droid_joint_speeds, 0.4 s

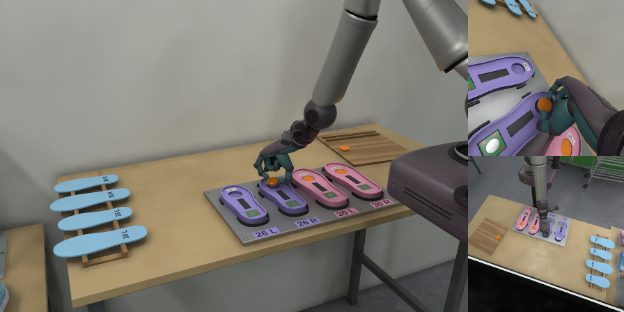R joints -30 44 1 118 4 -19 -3, 454 252 36, 0 0 -100, 87 49 0, 17, tips 17 25 107, 17 68 108, 7 45 65, -10 42 58, -22 42 52. Torso joints 750. Base. Camera -457 739 555, 85 -35 -40, -38 -92 -1

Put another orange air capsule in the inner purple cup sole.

[0.00, 0.01, 0.00, 0.00, 0.00, -0.01, 0.00, 0.98, 0.000, 0.000, 0.000, 0.000, 0.000, 0.000, 0.000, 0.000, 0.000, 0.000, 0.000, 0.000, 0.000, 0.000, 0.000, 0.000, 0.000, 0.000, 0.000]
